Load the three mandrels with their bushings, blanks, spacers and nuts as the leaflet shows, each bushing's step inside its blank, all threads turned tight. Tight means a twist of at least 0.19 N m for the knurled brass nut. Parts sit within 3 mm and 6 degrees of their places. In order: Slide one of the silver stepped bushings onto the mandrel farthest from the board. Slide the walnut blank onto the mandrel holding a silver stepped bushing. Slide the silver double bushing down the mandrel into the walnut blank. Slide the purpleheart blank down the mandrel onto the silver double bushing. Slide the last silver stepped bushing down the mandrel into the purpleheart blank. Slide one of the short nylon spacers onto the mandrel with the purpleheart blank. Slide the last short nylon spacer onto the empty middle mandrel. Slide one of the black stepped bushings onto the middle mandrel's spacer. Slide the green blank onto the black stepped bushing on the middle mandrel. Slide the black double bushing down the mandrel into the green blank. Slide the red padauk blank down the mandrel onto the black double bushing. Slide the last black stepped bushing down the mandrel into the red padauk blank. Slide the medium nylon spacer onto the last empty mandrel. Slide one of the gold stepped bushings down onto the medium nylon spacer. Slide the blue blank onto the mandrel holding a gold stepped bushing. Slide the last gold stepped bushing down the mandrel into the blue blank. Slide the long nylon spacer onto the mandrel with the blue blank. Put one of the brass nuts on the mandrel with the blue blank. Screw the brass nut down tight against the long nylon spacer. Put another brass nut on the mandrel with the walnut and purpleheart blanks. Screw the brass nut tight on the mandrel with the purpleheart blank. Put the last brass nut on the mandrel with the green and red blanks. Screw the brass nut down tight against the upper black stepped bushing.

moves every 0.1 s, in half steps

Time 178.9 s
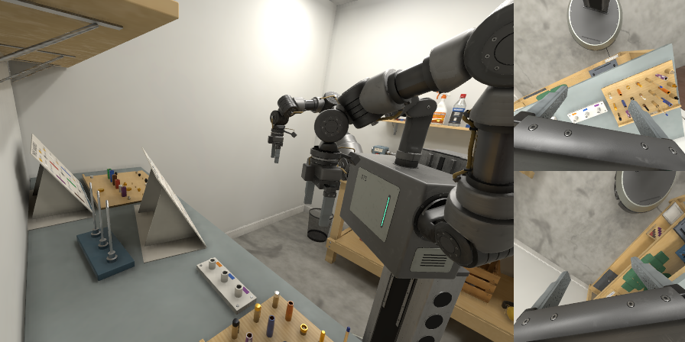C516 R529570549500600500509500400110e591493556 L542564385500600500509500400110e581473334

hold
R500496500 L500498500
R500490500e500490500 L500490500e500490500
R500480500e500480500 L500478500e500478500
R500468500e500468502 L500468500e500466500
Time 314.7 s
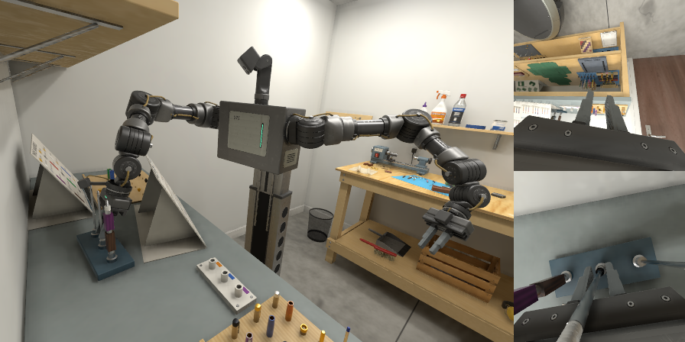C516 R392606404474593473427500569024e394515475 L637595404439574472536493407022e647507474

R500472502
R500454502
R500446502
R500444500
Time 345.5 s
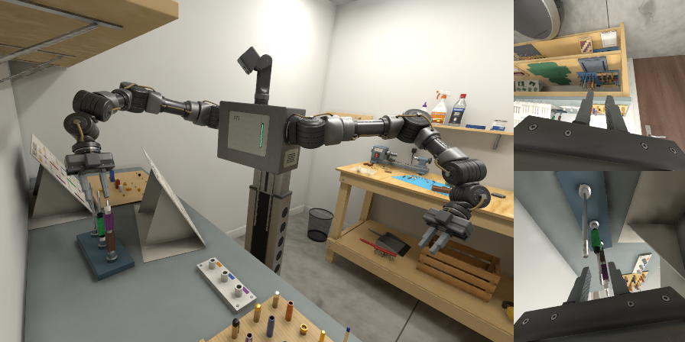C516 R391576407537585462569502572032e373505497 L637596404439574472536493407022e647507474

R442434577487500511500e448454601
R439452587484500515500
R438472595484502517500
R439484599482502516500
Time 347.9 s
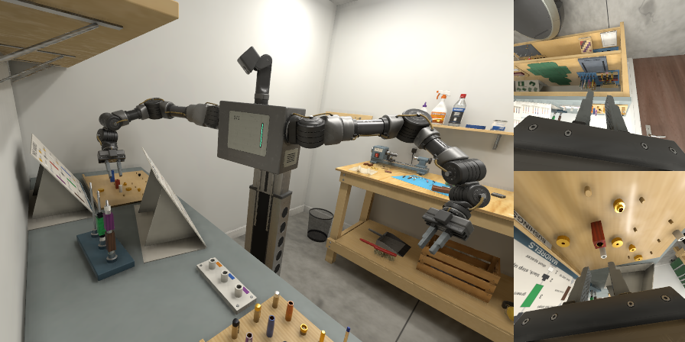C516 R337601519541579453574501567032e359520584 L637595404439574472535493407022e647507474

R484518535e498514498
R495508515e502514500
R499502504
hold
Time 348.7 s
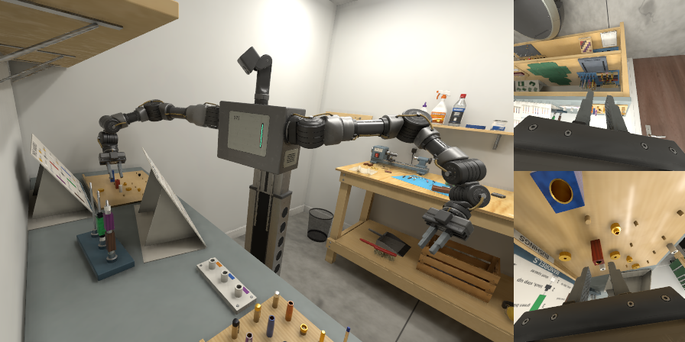C516 R334606526541579454574500567032e359523584 L637595404439574472536493407022e647507474

R500548502
R500536502
R500518500
hold
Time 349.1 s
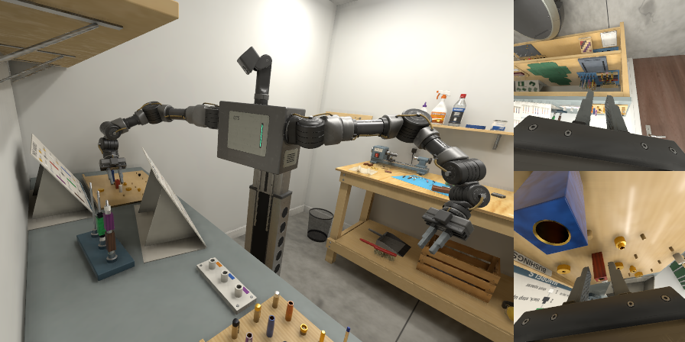C516 R334613526541579454574500567032e358526582 L636595404439574472535493407022e647507474

R500500500
R500500502500500500481
hold
hold
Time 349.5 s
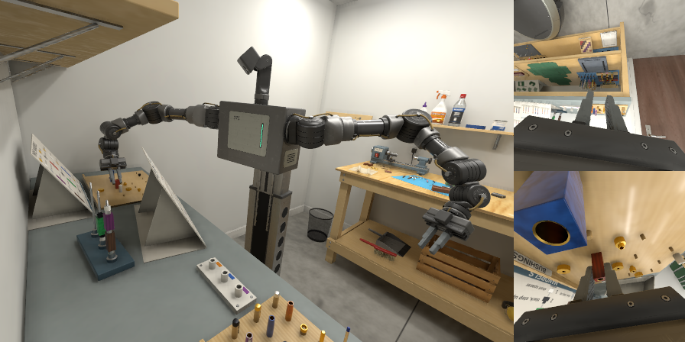C516 R334613526541579454574500567019e358526582 L637595404439574472536493407022e647507474

R500500500
R500498498
R500480498
R501460494
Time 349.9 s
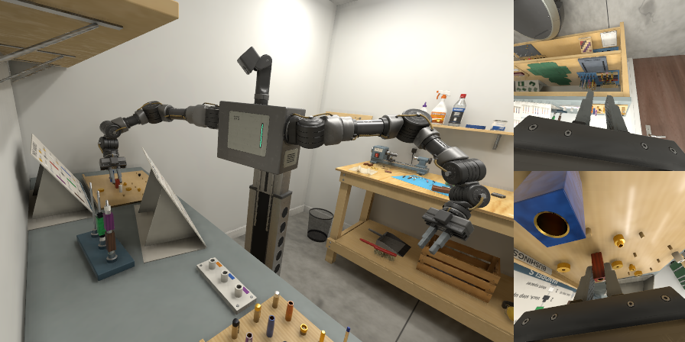C516 R334611526541579454574500567018e358525582 L636595404439574472535493407022e647507474

R510438476
R523428452
R535428428
R542436413500498498500
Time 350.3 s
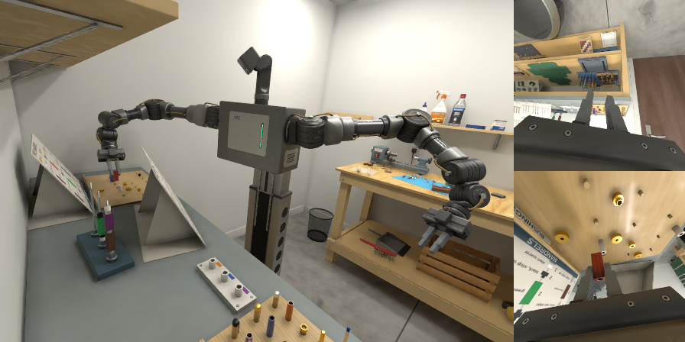C516 R339598516541579454574500567018e359521584 L637595404439574472536493407022e647507474

R548444404498498498500
R549448402
R551452403498498500500e491480465
R551454401498498500500
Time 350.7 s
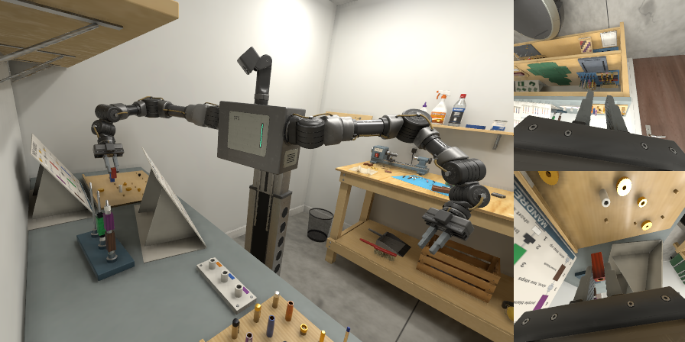C516 R349588497542579455573500568018e357519579 L637595404439574472536493407022e647507474

R554456399498498500500
R554458399498498500500
R553458401498496500500
R553460401
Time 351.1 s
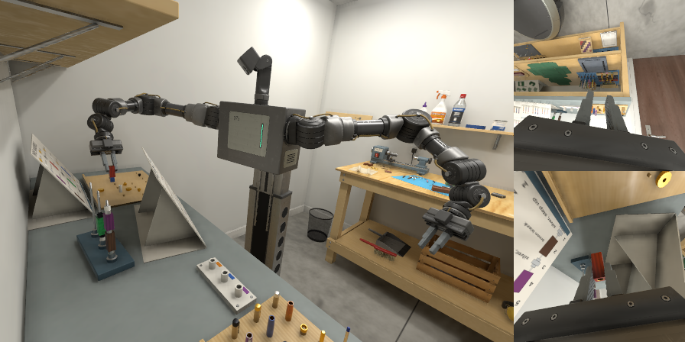C516 R359580477543578455572501569018e355515568 L637595404439574472536493407022e647507474

R554460399
R556462400498498500500e498478420
R555464402
R554464399500498500500
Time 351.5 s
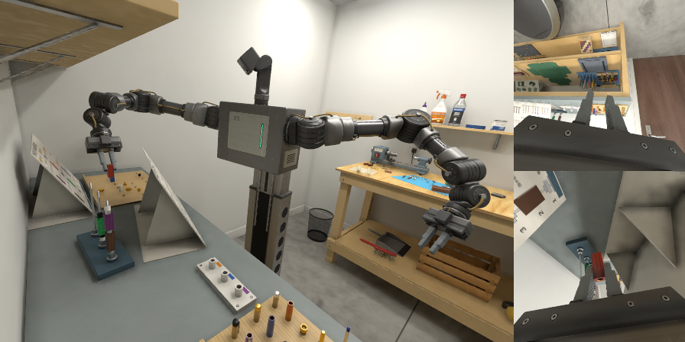C516 R369574460544578455571501570018e354511553 L637595404439574472535493407022e647508474

R554464399500498500500
R552466397500498500500
R554470397500498500500
R552472397502498500500
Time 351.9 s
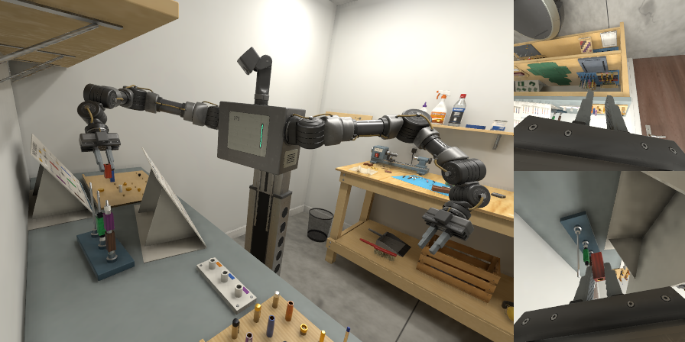C516 R380566437544578456570500572018e357508534 L637595404439574472536493407022e647508474

R552476397e534474395
R551478395500498500500
R547484392500498502500
R542490395
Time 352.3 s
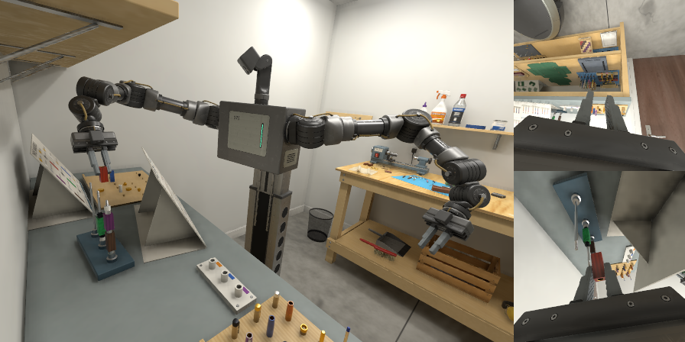C516 R390563417545579458569500573018e364504512 L637595404439574472536493407022e647507474

R533498409
R522502429
R511504459
R504502484
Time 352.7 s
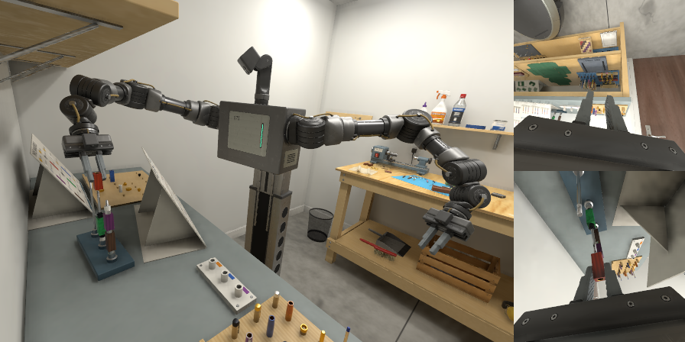C516 R394563404545579458569500573018e373504498 L637596404439574472536493407022e647507474

R498500498
hold
hold
hold
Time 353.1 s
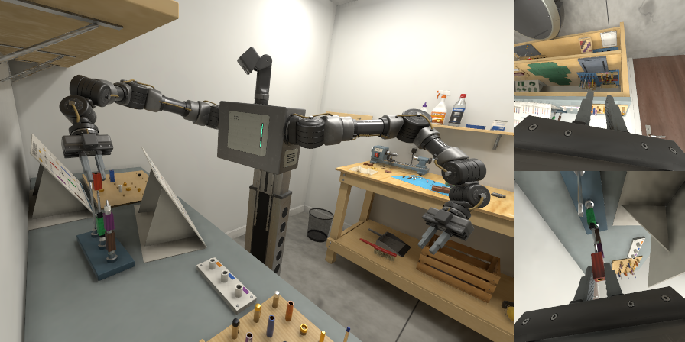C516 R394563404544579458569500572018e373504497 L637595404439574472536493407022e647507474

R500502500
R498504502
R498508502
R498510500
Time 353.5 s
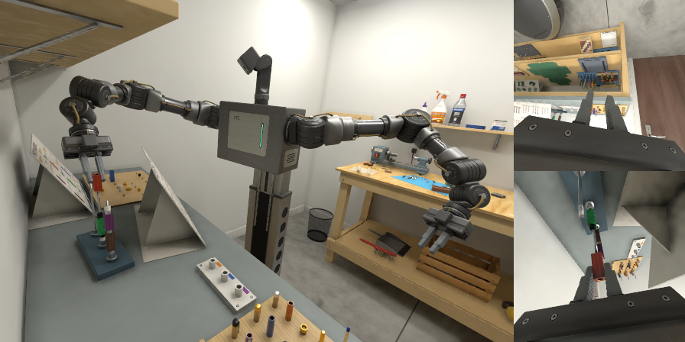C516 R394564404545579458569500573018e373504497 L637595404439574472536493407022e647507474

R500512500
R500512500
R500508500
R500504500
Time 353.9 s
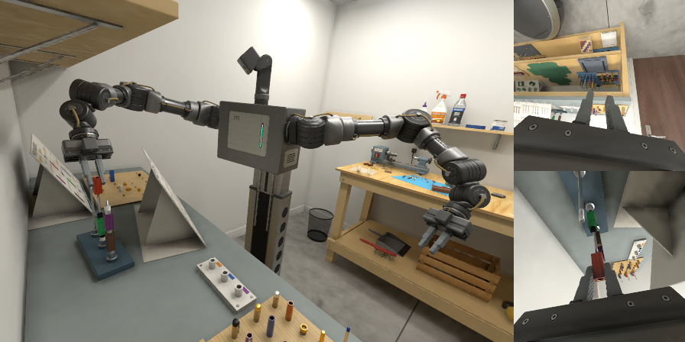C516 R394566404544579458569500573018e373506497 L637595404439574472536493407022e647507474

hold
hold
hold
R500516502
R500534502
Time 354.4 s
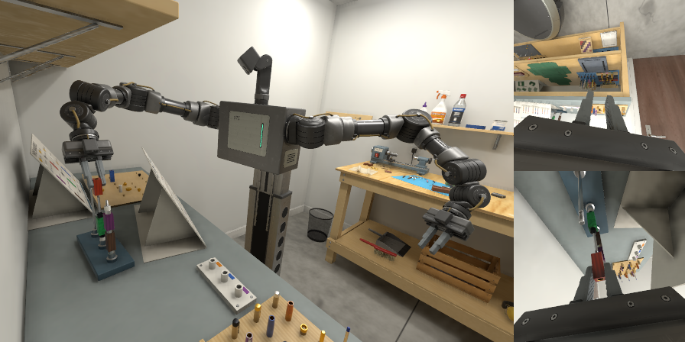C516 R394567404544579458569500573018e373506497 L637595404439574472536493407022e647507474

R500556502
R498566500
R498560500
R500542500
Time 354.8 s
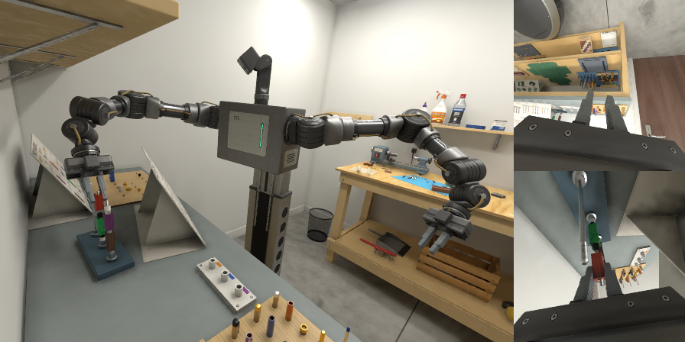C516 R394579404545579458569500573018e372514497 L637595404439574472536493407022e647507474

R500526500
R500518500
R500510500
hold
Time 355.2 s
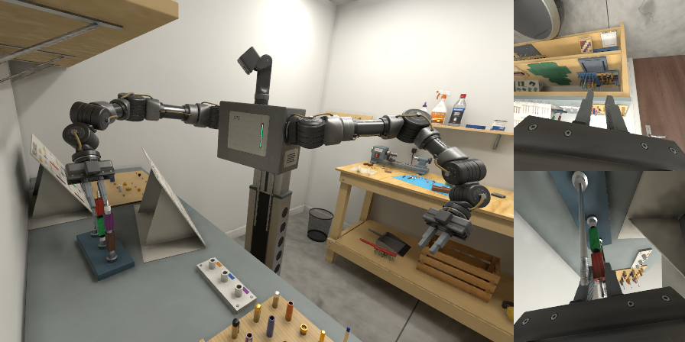C516 R394582404545579457569500573018e372516496 L637595404439574472536493407022e647507474

hold
R500500500500500500510
hold
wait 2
R499498504
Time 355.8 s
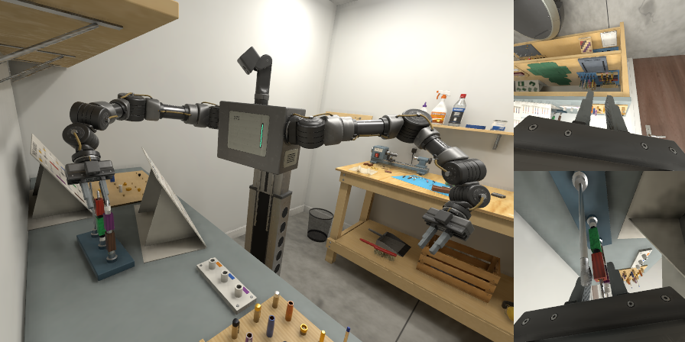C516 R394582404544579457569500572028e372516496 L637595404439574472536493407022e647507474

R489494514
R474488523
R467484529
R463484535
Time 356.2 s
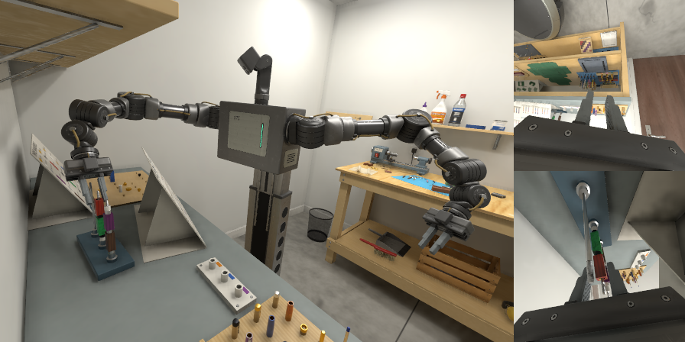C516 R390580407544579457569500572028e370515500 L637595404439574472536493407022e647507474

R453490547e476486542
R439494560500502500500e468484558
R427500576
R425504588498504500500
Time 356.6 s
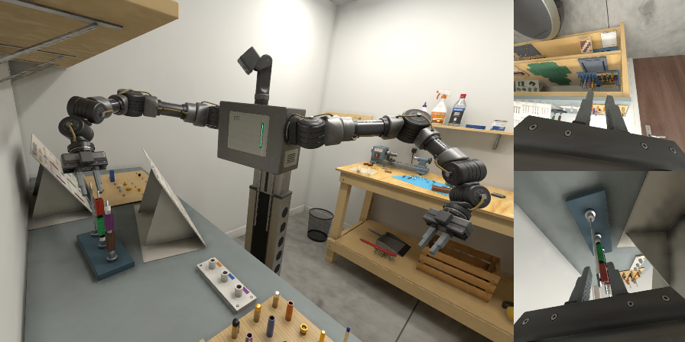C516 R381579416544579457569500572028e364513510 L637596404439574472535493407022e647508474

R427506596
R430508599498504502500
R438510603498504502500
R442512604498504502500
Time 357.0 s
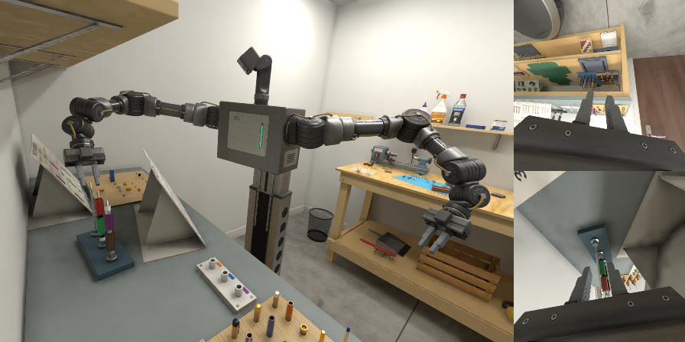C516 R365581437542578454572502570028e357514530 L637595404439574472535493407022e647507474

R447516607498502502500
R451518608498504500500e485506603
R454522611498504500500e491504603
R460522612498504500500
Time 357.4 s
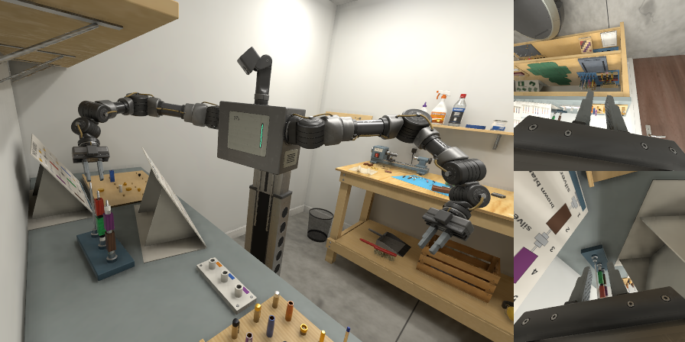C516 R356584458540578452573504568028e354515550 L637595404439574472535493407022e647507474

R464524613498506502500
R468522614498506500500
R472524615498506500500
R476526616500506500500
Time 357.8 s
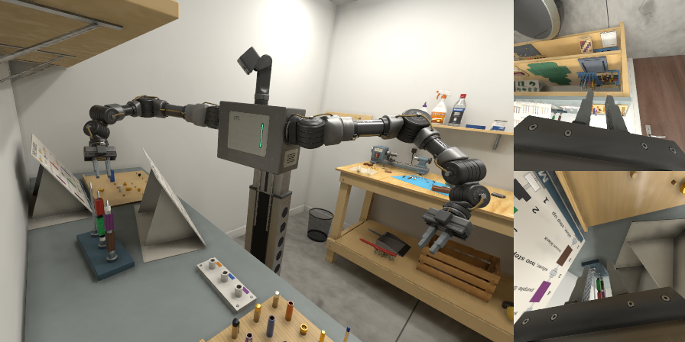C516 R350588478539577449576505565028e355518570 L637595404439574472535493407022e647507474

R480528614500508500500
R482528615500510498500
R484528615502510498500
R488528616502510498500
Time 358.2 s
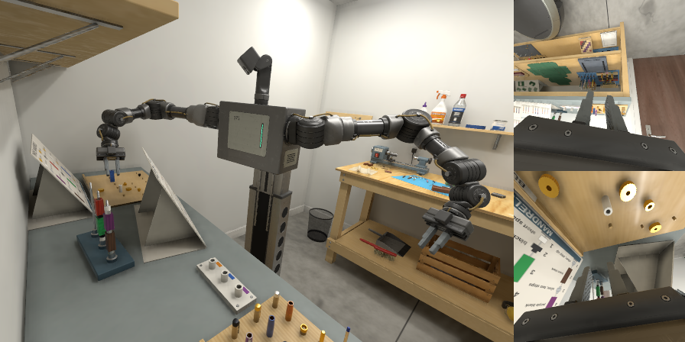C516 R345594503535577446580505560028e360522588 L637595404439574472535493407022e647507474

R490528617502508498500
R492528617503510497500
R490528615505510497500
R492528615504510499500
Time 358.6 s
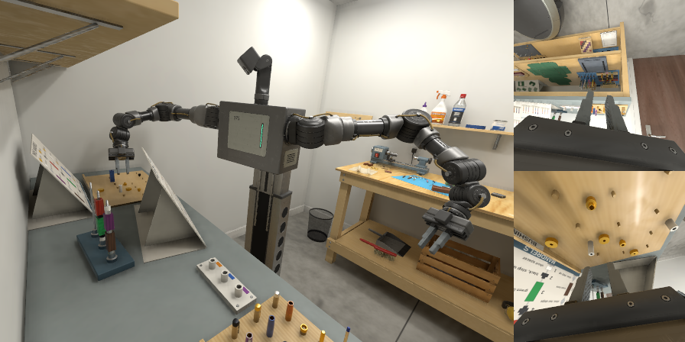C516 R344599526533577446584503554028e368525603 L637595404439574472536493407022e647507474

R492528615504508499500
R494526618504508499500
R489524619502508498500e532510540
R488524618502508498500e528508531
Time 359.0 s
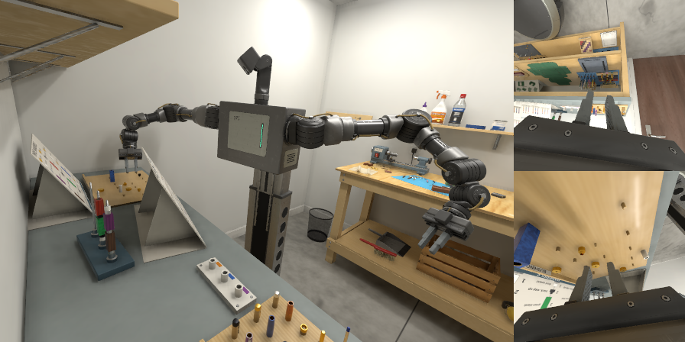C516 R342604549530578446587501550028e375526612 L637595404439574472536493407022e647507474

R484522615502506498500e516506518
R483518611502506498500
R481512592
R482506570502502500500
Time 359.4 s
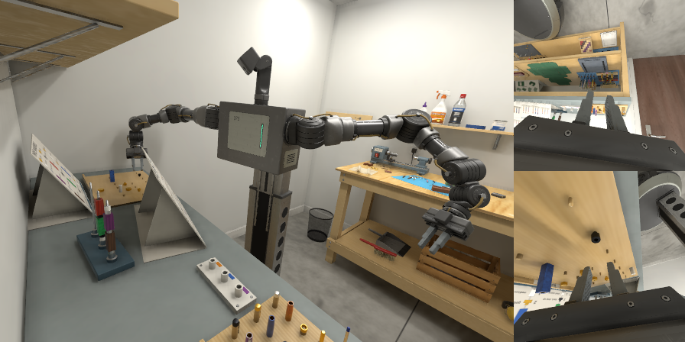C516 R339608571528578445589500546028e377527615 L637595404439574472535493407022e647508474

R487504540
R494502517
hold
hold
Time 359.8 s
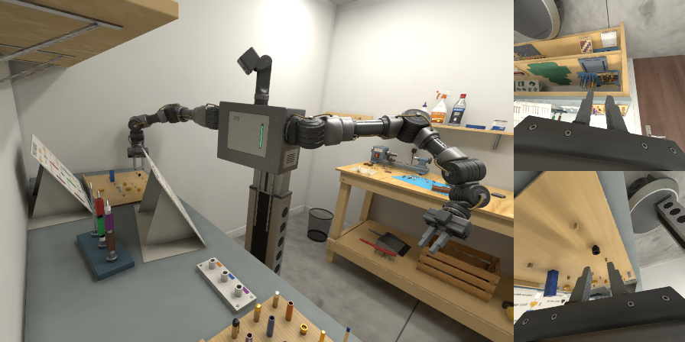C516 R337608576528579445589500546028e376526613 L637595404439574472536493407022e647508474

R500500500
hold
hold
R500520500
R500540500
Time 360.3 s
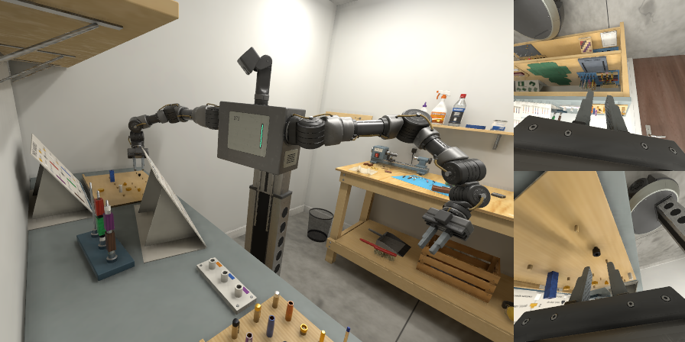C516 R337611576528579445589500546028e375526613 L637595404439574472536493407022e647508474

R500544500
R500534500
R500518500
hold
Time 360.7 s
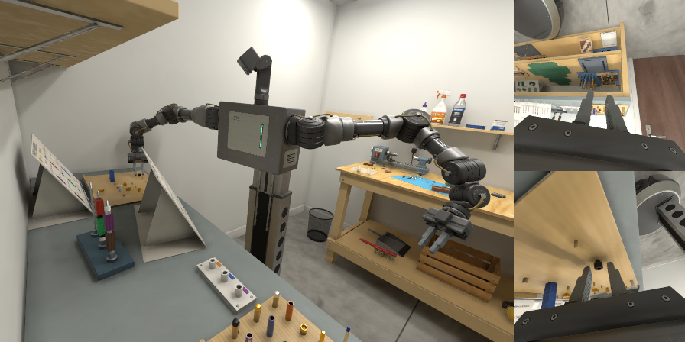C516 R337616576529579445589500546028e374527612 L636595404439574472535493407022e647508474

hold
R500500502500500500481
hold
hold
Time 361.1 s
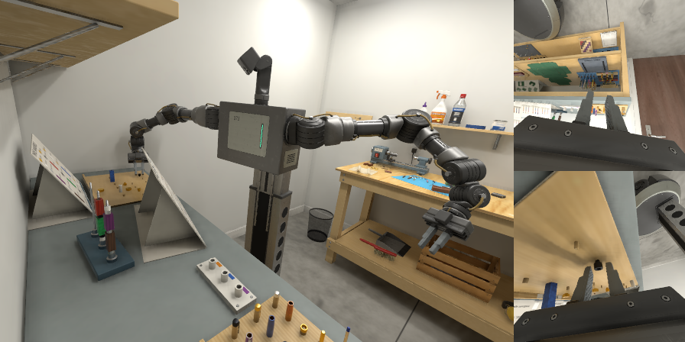C516 R337617576528579445589500546017e374527611 L637595404439574472536493407022e647508474

hold
hold
hold
R500496498
R500480498
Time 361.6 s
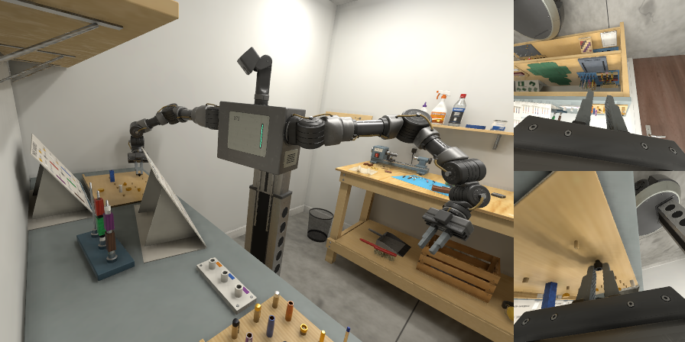C516 R337616576528579445589500546013e374527611 L637595404439574472536493407022e647508474

R500462492
R502452466
R507450432
R512456402498498500500
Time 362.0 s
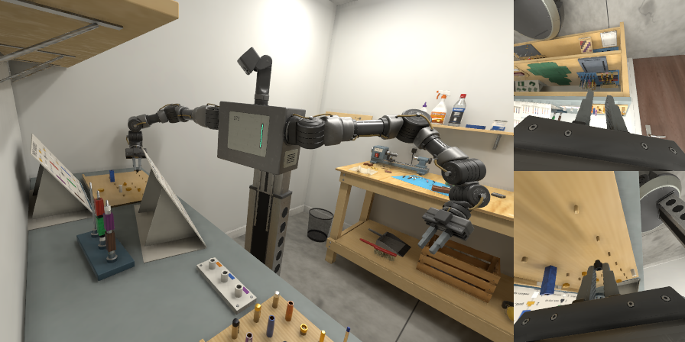C516 R338607568528579445589500546013e376526614 L637595404439574472536493407022e647508474

R513460388498498500500
R517464381496496499500
R521464380496496499500
R525466381497496497500
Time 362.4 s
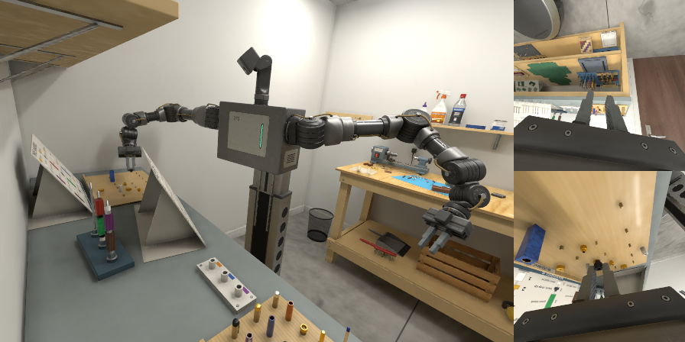C516 R341600545530578445588500548013e374526612 L637595404439574472536493407022e647508474

R527466381496494499500
R529466381496494499500
R531466382496494499500
R532466384497496497500
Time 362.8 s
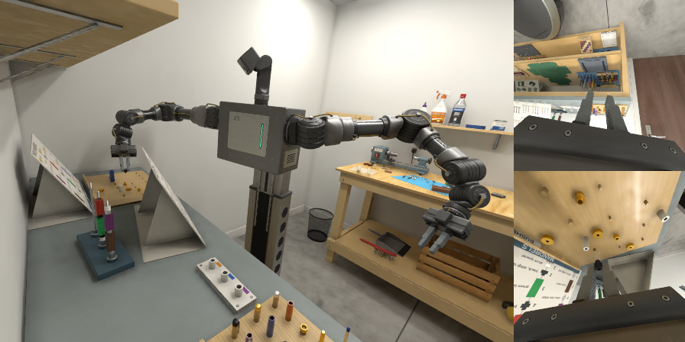C516 R347594521533577445586501551013e369525605 L637595404439574472536493407022e647508474

R534464385496496499500
R536464385496496499500e470482444
R539464384496496499500e467478437
R538464386
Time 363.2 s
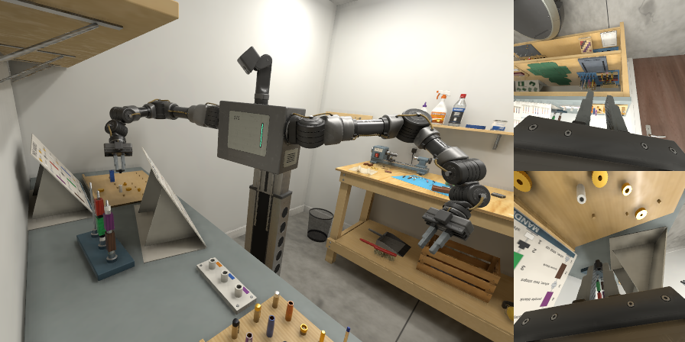C516 R354587499535575444584501554013e363521593 L637595404439574472535493407022e647507474

R540464386498498500500
R540464388500498500500
R542464388
R544464389
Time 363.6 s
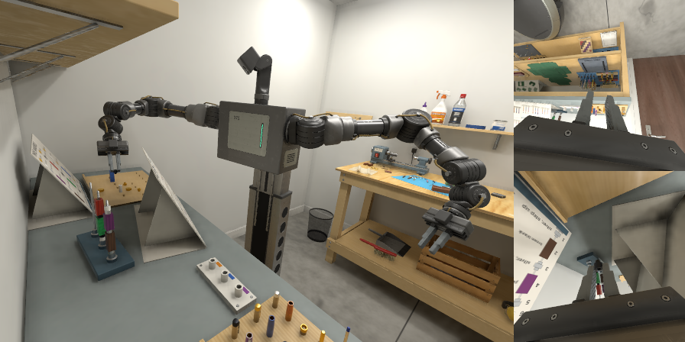C516 R362580477536575445584501555013e357518577 L637595404439574472536493407022e647507474

R546464387502500502500
R546466389e489470397
R546466389502502502500
R548466390502502500500
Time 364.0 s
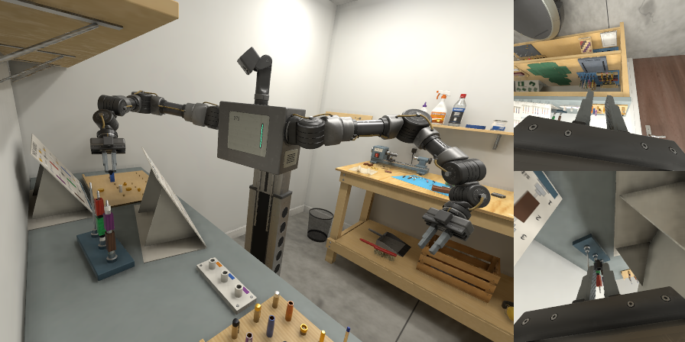C516 R370574457535576445584501554013e354513558 L637595404439574472536493407022e647508474

R550468388504502501500
R550470388504502501500
R550474388503502503500
R550476388502502502500e525478389
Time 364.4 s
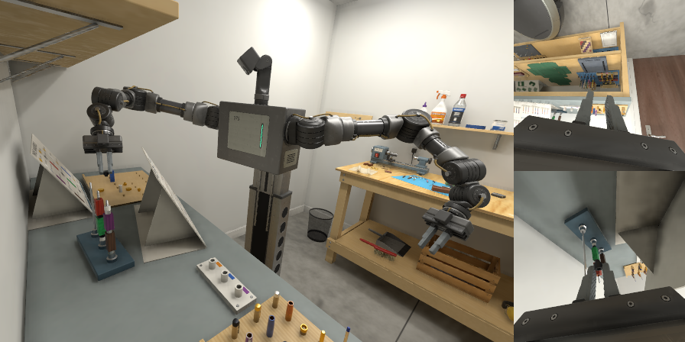C516 R381568433533578447585500553013e356509535 L637595404439574472536493407022e647507474

R550480388e534478387
R550486386500502502500e542482387
R548494390
R540500406500502500500
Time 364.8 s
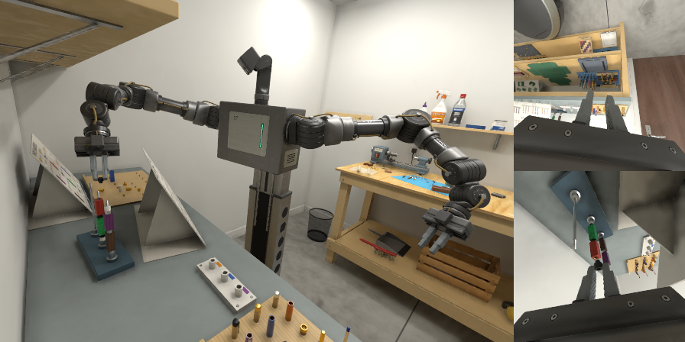C516 R391566411533579448585500553013e364505513 L637595404439574472536493407022e647508474

R529502429
R516504458
R506502483
hold
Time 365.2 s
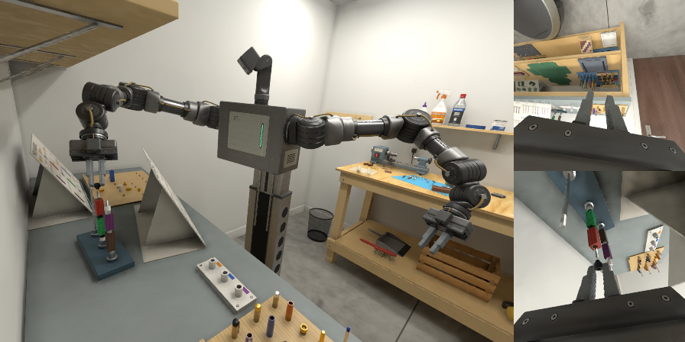C516 R394566403532579447585500552013e369506503 L637595404439574472536493407022e647507474

hold
hold
hold
hold
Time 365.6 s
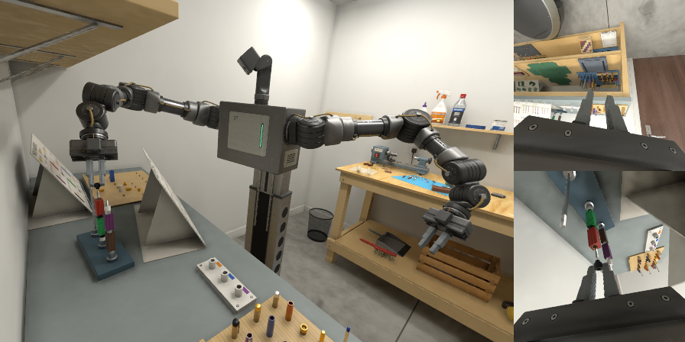C516 R394566403532579447585500552013e369506503 L637595404439574472536493407022e647507474

R500504502
R500508502
R500510502
R498510500
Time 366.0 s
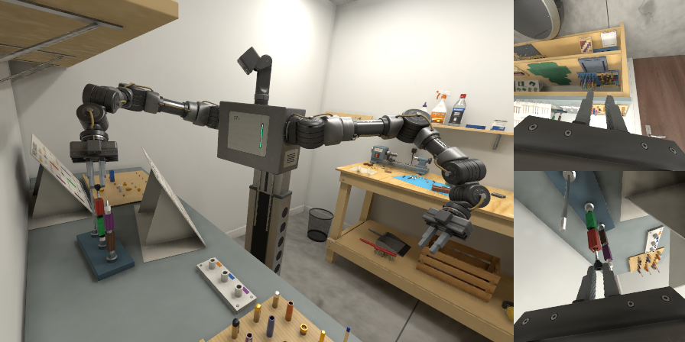C516 R394568403532579447585500552013e369507503 L637595404439574472536493407022e647507474

R498512500
R500512500
R500508502
hold
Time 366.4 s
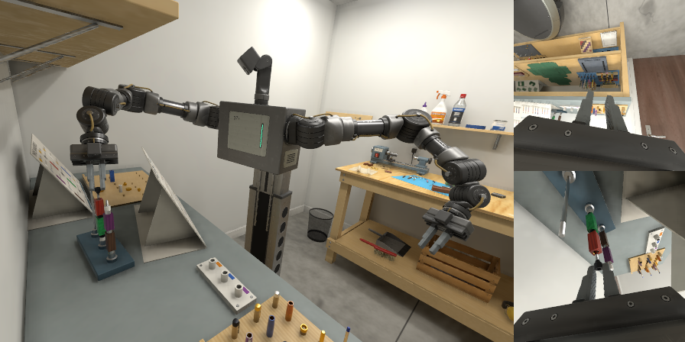C516 R394569403533579447585500552013e369508503 L637595404439574472536493407022e647507474

hold
R500516500
R500532500
R500536500
